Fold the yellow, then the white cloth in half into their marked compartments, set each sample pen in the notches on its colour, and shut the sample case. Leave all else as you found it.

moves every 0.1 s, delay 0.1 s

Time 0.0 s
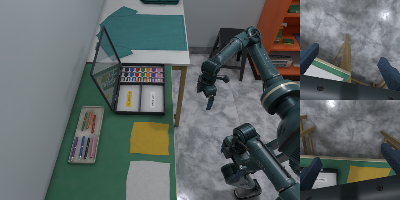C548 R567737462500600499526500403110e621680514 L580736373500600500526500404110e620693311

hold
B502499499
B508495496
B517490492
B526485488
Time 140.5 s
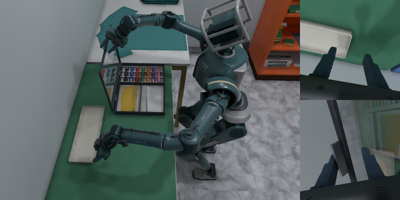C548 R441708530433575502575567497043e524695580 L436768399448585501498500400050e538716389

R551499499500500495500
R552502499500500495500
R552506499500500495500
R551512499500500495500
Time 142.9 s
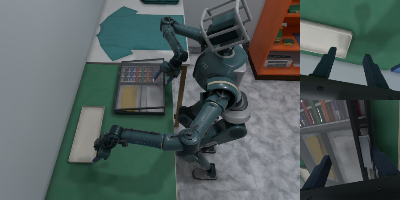C548 R516768528452588501588548497073e526718600 L436768399448585501498500400050e538716389

R501510500
R500508500
R500507500
R500506500
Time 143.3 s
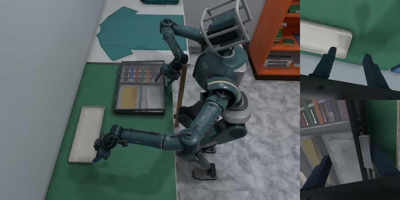C548 R516772528452588502588548497073e525720600 L436768399448585501498500400050e538716389

R500506500
R500506500
R500505500
R501504500
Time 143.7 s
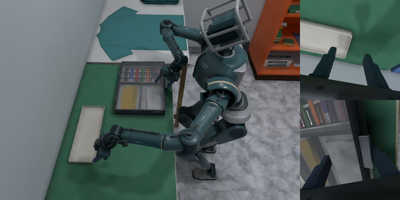C548 R516775528452588502588548497073e525722600 L436768399448585501498500400050e538716389

R502503500
R502503500
hold
R501501500
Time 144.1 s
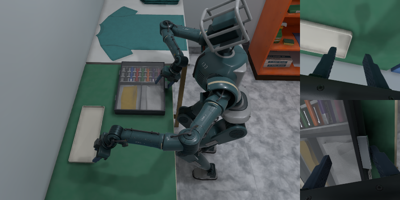C548 R517776528452588502588548497072e525722599 L436768399448585501498500400050e538716389

hold
hold
hold
R502496500
R504491500
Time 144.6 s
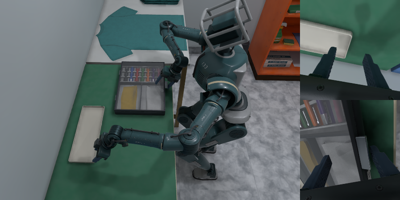C548 R517776528452588502588548497072e525723599 L436768399448585501498500400050e538716389

R507483499
R509475499500499500500
R507466500
R504460501e503472501
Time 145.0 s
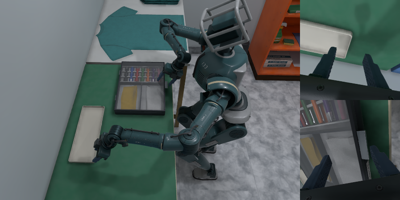C548 R520768528452588501588548498072e525719599 L436768399448585501498500400050e538716389

R501458501e506462503
R499459500e509460502
R499469500
R500480500
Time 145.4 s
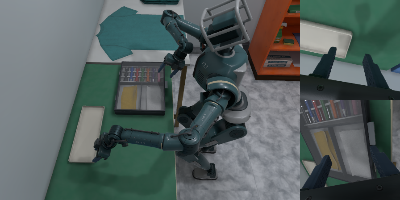C548 R521750528452588501588548498072e527705599 L436768399448585501498500400050e538716389

R500491500
R499497500
hold
R500500500
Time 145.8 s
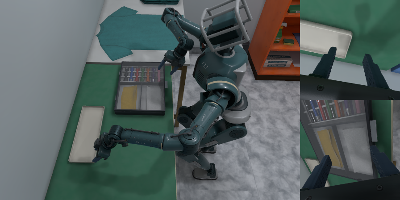C548 R521747528452588501588548498072e528701600 L436768399448585501498500400050e538716389

hold
hold
hold
hold
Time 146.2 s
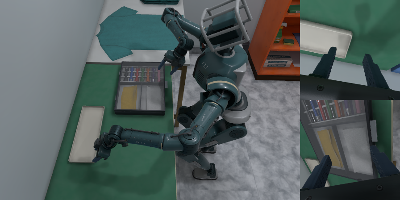C548 R521747528452588501588548498072e528701600 L436768399448585501498500400050e538716389

hold
hold
hold
hold
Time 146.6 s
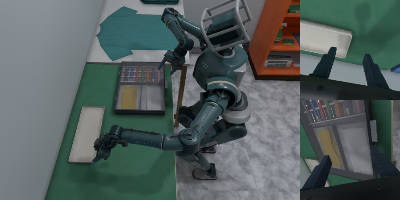C548 R521747528452588501588548498072e528701600 L436768399448585501498500400050e538716389

done
